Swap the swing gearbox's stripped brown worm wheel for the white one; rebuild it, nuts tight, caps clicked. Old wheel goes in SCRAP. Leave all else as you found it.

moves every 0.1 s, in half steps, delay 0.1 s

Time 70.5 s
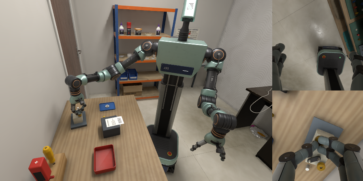C531 R409653430500600500432500427000t500493645i512509643m488506645e460603491 L603659363500600500404500528126t500575645i512426647m488426647e624626435

hold
R504496501
R504496501500510500500
R504496499500552500500
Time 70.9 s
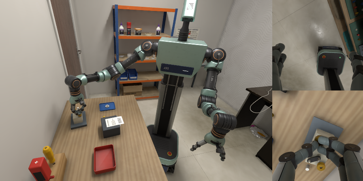C531 R409653430500600500431500427000t500493645i512509643m488506645e460603491 L603659363500600500404500528126t500575645i512426647m488426647e624626435

R505496498500596500500
R505498498500616500500
R503498497500620500500
R501496496500620500500
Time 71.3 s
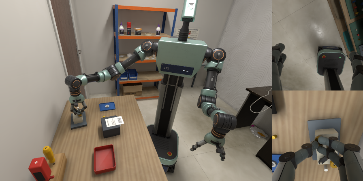C531 R410653429500600500401500486000t500493645i512509643m488506645e460603490 L603659363500600500404500528126t500575645i512426647m488426647e624626435

R501496498500622500500
R501498498500620500500
R503502499500598500500
R504508501499516502500
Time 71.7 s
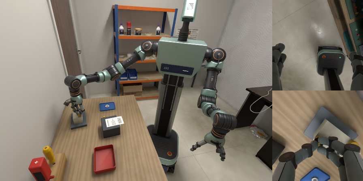C531 R409654428501600500425501566000t500493645i512509643m488506645e460603489 L603659363500600500404500528126t500575645i512426647m488426647e624626435

R505512504499432502500
R504508506500390500500
R504508508502382501500t500499500m500502502
R503508510502382501500t500498500m500503503
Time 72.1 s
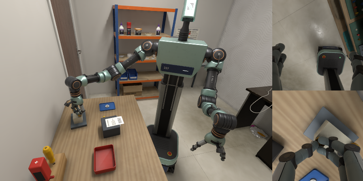C531 R409655429500600500404500527000t500493645i512509643m488505644e461604490 L603659363500600500404500528126t500575645i512426647m488426647e624626435

R501508509500382500500
R501508509501382498500t500498500m500505503
R499508508500382500500m500508504
R499506508500380500500t500498501m500511505
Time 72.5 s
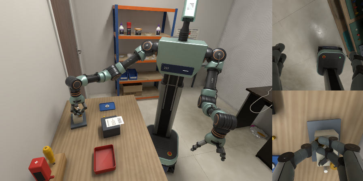C531 R410655429500600500415500447000t500492644i512509643m488503644e460604491 L603659363500600500404500528126t500575645i512426647m488426647e624626435

R497506508500380500500
R495508507502382501500
R494508504502380501500
R495508502500380500500
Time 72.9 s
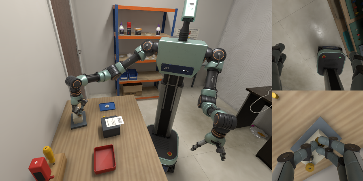C531 R409655430500600500485500401000t500491645i512509643m488503644e460604491 L603659363500600500404500528126t500575645i512426647m488426647e624626435

R493506502500382500500
R494498500500382500500
R496490499500402500500
R501490498501482498500t500502500m500504501
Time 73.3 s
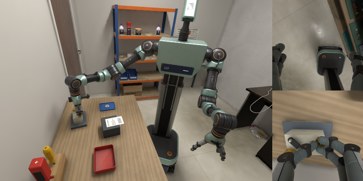C531 R408654430500600500563500422000t500491645i512509643m488507646e460603490 L603659363500600500404500528126t500575645i512426647m488426647e624626435

R506494502500568500500m500499498
R509494505500610500500
R508494507500616500500m500497498
R508496503500616500500m500498500
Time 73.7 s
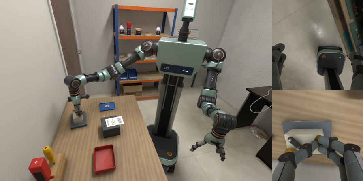C531 R408653430500600500522500403000t500493645i512509643m488507645e460603491 L603659363500600500404500528126t500575645i512426647m488426647e624626435

R506498500500618500500m500499500
R507500498500618500500
R506500500500604500500
R506498500500566500500
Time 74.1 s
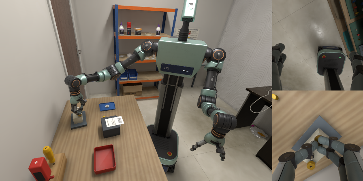C531 R409654430500600500443500418000t500493645i512509643m488506645e460603491 L603659363500600500404500528126t500575645i512426647m488426647e624626435

hold
hold
Rt500497500i500501502m500504501
Rt500487500i500510504m500513501
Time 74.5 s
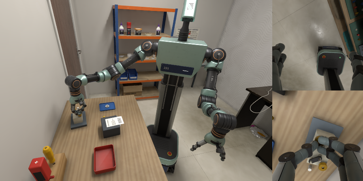C531 R409654430500600500428500431000t500493645i512509643m488506645e460603491 L603659363500600500404500528126t500575645i512426647m488426647e624626435

Rt500485500i500512503m500515501
Ri500510502
hold
hold
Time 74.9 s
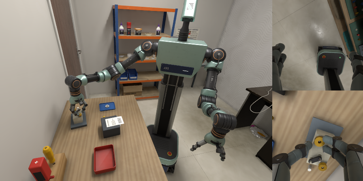C531 R409654430500600500428500431025t500478645i512520646m488520646e460603491 L603659363500600500404500528126t500575645i512426647m488426647e624626435

hold
hold
R499510502
R498522499
R500518500
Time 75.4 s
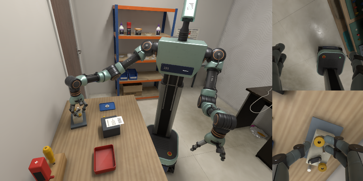C531 R409656430500600500428500431027t500477645i512521646m488522646e461604490 L603659363500600500404500528126t500575645i512426647m488426647e624626435

hold
R502498501
hold
hold
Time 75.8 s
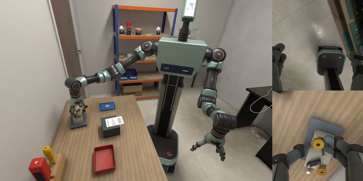C531 R408657430500600500428500431027t500477645i512521646m488522646e461604490 L603659363500600500404500528126t500575645i512426647m488426647e624626435

Rt500503500i500496500m500496500
Rt500504500m500495500
Ri500495500
Rt500504500i500495500m500495500
Rt500504500i500496500m500495500
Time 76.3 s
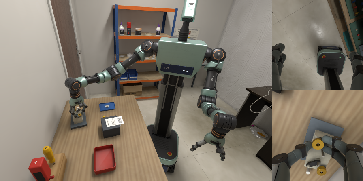C531 R408657430500600500428500431019t500481645i512517647m488517646e461604490 L603659363500600500404500528126t500575645i512426647m488426647e624626435

Rt500499500i500498500m500495500
Rt500501499m500499499
R503498503t500506498i500495498m500497498
Rt500508498i500494498m500496498
hold
Ri500494498m500495499
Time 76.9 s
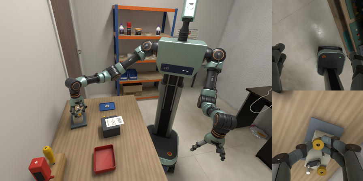C531 R409657430500600500428500431015t500483645i512515647m488515646e461604490 L603659363500600500404500528126t500575645i512426647m488426647e624626435

Rt500507498
Ri500493498m500494498
hold
Rt500507497
R502496501500492500500
R501496503500454500500t500508497
R501496503500412500500i500493497
R501496503499390502500m500494498
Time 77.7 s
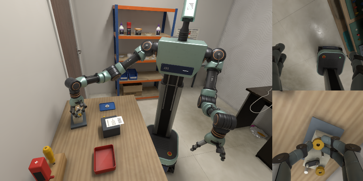C531 R408657430500600500444500417015t500483645i512515647m488514646e461604490 L603659363500600500404500528126t500575645i512426647m488426647e624626435

R501496503500384500500t500509497i500492497m500493498
R501496503500386500500
R501494503500400500500
R503494503500436500500
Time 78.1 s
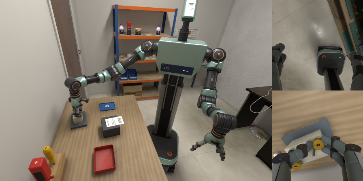C531 R408657430500600500521500402015t500483645i512515646m488514646e461604490 L603659363500600500404500528126t500575645i512426647m488426647e624626435

R503492503500474500500
hold
hold
hold
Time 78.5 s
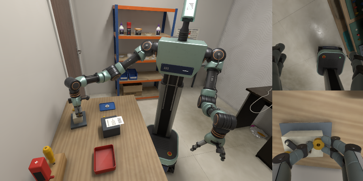C531 R408656430500600500540500409015t500483645i512515646m488514646e461603490 L603659363500600500404500528126t500575645i512426647m488426647e624626435

R504476501
R505458504
R521462512
R542482519
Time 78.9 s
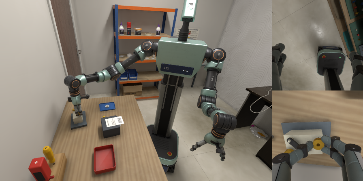C531 R408651430500600500540500408015t500483645i512515646m488514646e459603492 L603659363500600500404500528126t500575645i512426647m488426647e624626435

R566508530
R582524538
R593534542
R594534540
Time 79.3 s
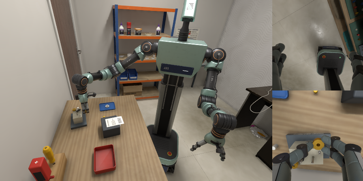C531 R422654436500600500540500408015t500483645i512515646m488514646e459607509 L603659363500600500404500528126t500575645i512426647m488426647e624626435

R594536540
R595536543
R593536542
R588536540
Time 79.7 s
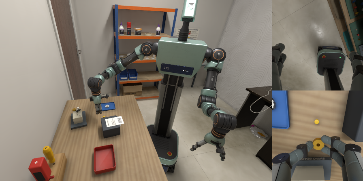C531 R442662445499600500540501408015t500483645i512515646m488514646e460607524 L603659363500600500404500528126t500575645i512426647m488426647e624626435

R577534534
R565530527
R544526520
R528524512
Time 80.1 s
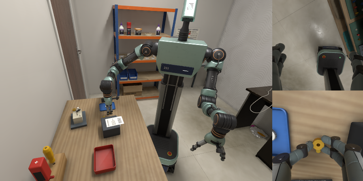C531 R457669451500600500540500408015t500483645i512515646m488514646e464609531 L603659363500600500404500528126t500575645i512426647m488426647e624626435

R514526507
R505526504
R502516501
R502504501
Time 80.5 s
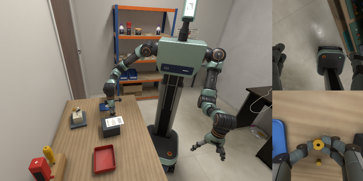C531 R459675452500600500540500408015t500483645i512515646m488514646e468613531 L603659363500600500404500528126t500575645i512426647m488426647e624626435

hold
hold
Rt500505499i500496499m500496499
Rt500501500i500499500m500499500
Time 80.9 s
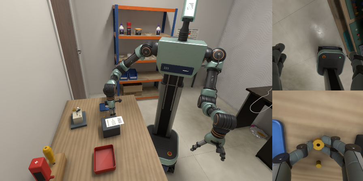C531 R459675452500600500540500408015t500483645i512515646m488514647e468614531 L603659363500600500404500528126t500575645i512426647m488426647e624626435

Rt500499500i500502500m500502500
Rt500497500i500503500m500503500
Rt500496500i500504500m500504500
hold
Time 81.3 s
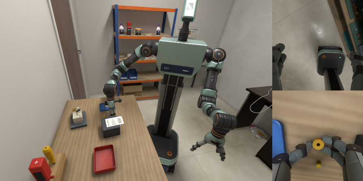C531 R459675452500600500540500408021t500480646i512518647m488517647e468614531 L603659363500600500404500528126t500575645i512426647m488426647e624626435

Rt500499500m500504500
hold
Ri500501500
Rt500499500
R502492501
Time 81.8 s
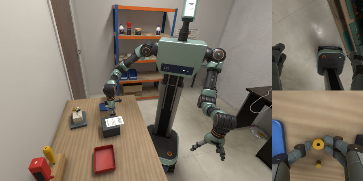C531 R459675452500600500540500408025t500479646i512520647m488521647e468613531 L603659363500600500404500528126t500575645i512426647m488426647e624626435

R502478501
R494466500500502500500
R481460500500506500500
R471462498500514500500
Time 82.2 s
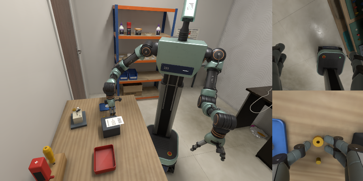C531 R458671452500600500539500408027t500478646i512521647m488521647e464608531 L603659363500600500404500528126t500575645i512426647m488426647e624626435

R468470499500526500500
R465476498500534500500
R459476496500538500500
R455476495499538502500
